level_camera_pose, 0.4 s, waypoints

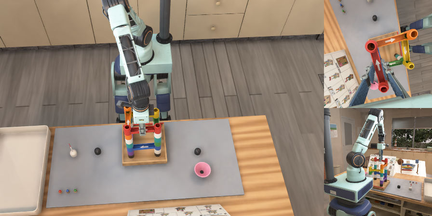R -66 1253 719, 0 100 0, -7 0 100, 23. Base. Camera 1541, 1 83 55, 100 -1 0
R483813430500600500493500600023 B500500500

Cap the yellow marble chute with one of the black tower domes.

R483814430501600500493500600033
